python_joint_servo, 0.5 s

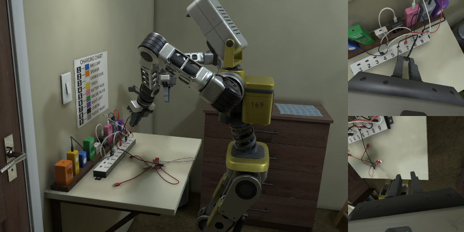R joints 120 75 -120 106 118 -83 26, 376 -313 213, -10 34 -93, 0 -94 -35, 25. L joints 124 5 -133 107 77 -33 74, 462 -32 168, 44 -25 -86, -59 -80 -7, 15. Torso joints 426. Base. Camera -22 1434 672, 19 -94 -29, -98 -21 3
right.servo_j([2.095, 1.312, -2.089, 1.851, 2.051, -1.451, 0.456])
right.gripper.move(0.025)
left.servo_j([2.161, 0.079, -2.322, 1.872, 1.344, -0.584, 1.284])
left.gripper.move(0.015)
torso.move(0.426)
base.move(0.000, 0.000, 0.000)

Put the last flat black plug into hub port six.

right.servo_j([2.094, 1.313, -2.089, 1.851, 2.051, -1.451, 0.455])
left.servo_j([1.730, -0.011, -2.201, 1.559, 0.946, -1.014, 1.866])
left.gripper.move(0.000)
